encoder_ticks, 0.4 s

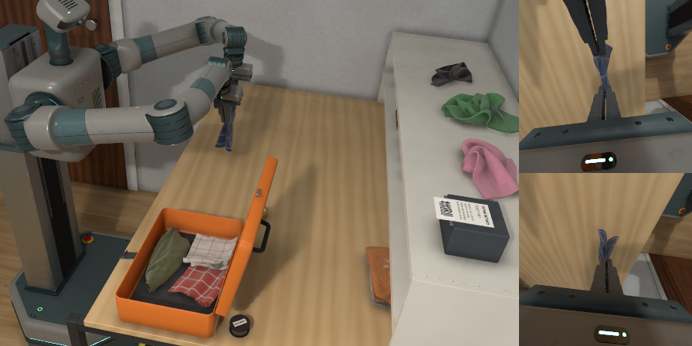R joints 104 8 -90 97 -76 63 -1, 532 183 204, 0 45 -89, -100 1 0, 3. L joints 98 52 -78 114 102 -104 -26, 533 277 200, 0 -1 -100, -100 1 0, 4. Torso joints 589. Base. Camera 871 -1343 1068, -11 81 -57, 98 18 6
3230,2144,1024,3152,1185,2770,2040,3,3163,2638,1159,3342,3211,869,1748,4,589,0,0,2048

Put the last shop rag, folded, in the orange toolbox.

3233,2247,1034,3229,1204,2790,2014,0,3171,2540,1163,3337,3224,876,1843,6,589,0,0,2048
